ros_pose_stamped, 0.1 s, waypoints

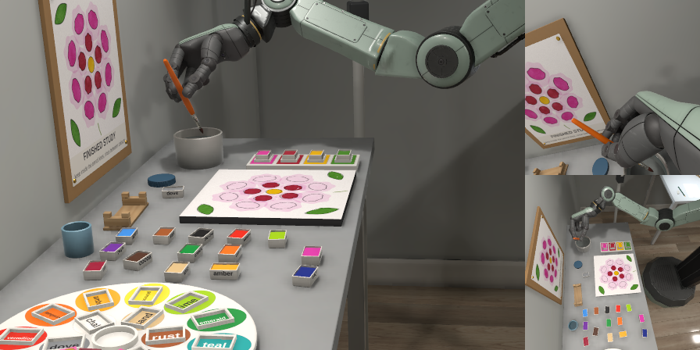R 865 10 154, 14 78 -61, 97 -22 -6, 6, tips 20 42 149, 31 66 150, 8 69 150, -14 52 68. Camera 356 1390 425, 25 -93 -29, -97 -24 -5
pose: {position: {x: 0.8646, y: 0.0102, z: 0.1541}, orientation: {x: -0.711, y: -0.549, z: -0.325, w: 0.296}}
gripper: {position: 0.0056}
thumb: {thumb_x: 0.0202, thumb_y: 0.0424, thumb_z: 0.1493}
index: {index_x: 0.0311, index_y: 0.0658, index_z: 0.1503}
middle: {middle_x: 0.0080, middle_y: 0.0685, middle_z: 0.1498}
ring: {ring_x: -0.0135, ring_y: 0.0516, ring_z: 0.0677}

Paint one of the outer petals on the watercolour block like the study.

pose: {position: {x: 0.8720, y: 0.0026, z: 0.1257}, orientation: {x: -0.711, y: -0.549, z: -0.326, w: 0.296}}
gripper: {position: 0.0000}
thumb: {thumb_x: 0.0244, thumb_y: 0.0605, thumb_z: 0.1433}
index: {index_x: 0.0282, index_y: 0.0534, index_z: 0.1454}
middle: {middle_x: 0.0076, middle_y: 0.0630, middle_z: 0.1474}
ring: {ring_x: -0.0135, ring_y: 0.0507, ring_z: 0.0676}
